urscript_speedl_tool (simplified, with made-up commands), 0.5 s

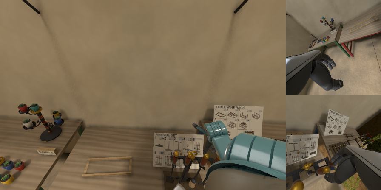R 355 596 371, -17 98 -9, 89 19 41, 37, tips 15 21 124, 21 72 125, 4 72 125. L -373 723 -299, 0 100 0, 65 0 -76, 49, tips 15 -15 124, 21 -79 126, 4 -79 125. Base. Head -41 33. Camera 1705, 0 54 84, 100 0 0

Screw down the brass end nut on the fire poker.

right: speedl(in_tool([0.018, -0.035, -0.002, 0.00, -0.39, -2.00]), a=5)
right: rq_move(159)
right: set_thumb([0.000, 0.000, 0.000])
right: set_index([0.000, 0.000, 0.000])
right: set_middle([0.000, 0.000, 0.000])
left: speedl(in_tool([0.000, 0.000, 0.000, 0.00, 0.00, 0.00]), a=5)
left: rq_move(124)
left: set_thumb([0.000, 0.000, 0.000])
left: set_index([0.000, 0.000, 0.000])
left: set_middle([0.000, 0.000, 0.000])
set_base([0.000, 0.000, 0.000])
set_head([0.00, 0.00])
